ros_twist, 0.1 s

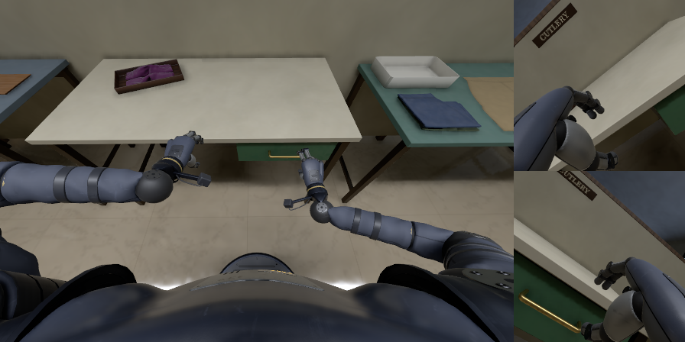R 518 -175 845, 78 5 -63, 63 4 78, 59, tips 15 10 124, 24 84 125, 6 84 125, -10 40 66, -21 39 60. L 481 198 953, 50 -3 -86, -86 5 -50, 60, tips 15 -9 125, 23 -84 126, 6 -84 126, -10 -40 66, -22 -39 60. Base. Head 0 57. Camera 120 0 1403, 54 0 -84, 0 -100 0

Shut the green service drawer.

right_twist: {linear: {x: -0.090, y: -0.052, z: 0.110}, angular: {x: 0.01, y: 0.28, z: 0.08}}
right_gripper: {position: 0.059}
right_thumb: {thumb_x: 0.000, thumb_y: 0.000, thumb_z: 0.000}
right_index: {index_x: 0.000, index_y: 0.000, index_z: 0.000}
right_middle: {middle_x: 0.000, middle_y: 0.000, middle_z: 0.000}
right_ring: {ring_x: 0.000, ring_y: 0.000, ring_z: 0.000}
right_little: {little_x: 0.000, little_y: 0.000, little_z: 0.000}
left_twist: {linear: {x: 0.000, y: 0.000, z: 0.000}, angular: {x: 0.00, y: 0.00, z: 0.00}}
left_gripper: {position: 0.060}
left_thumb: {thumb_x: 0.000, thumb_y: 0.000, thumb_z: 0.000}
left_index: {index_x: 0.000, index_y: 0.000, index_z: 0.000}
left_middle: {middle_x: 0.000, middle_y: 0.000, middle_z: 0.000}
left_ring: {ring_x: 0.000, ring_y: 0.000, ring_z: 0.000}
left_little: {little_x: 0.000, little_y: 0.000, little_z: 0.000}
cmd_vel: {linear: {x: 0.000, y: 0.000}, angular: {z: 0.00}}
head: {pan: 0.00, tilt: 0.00}
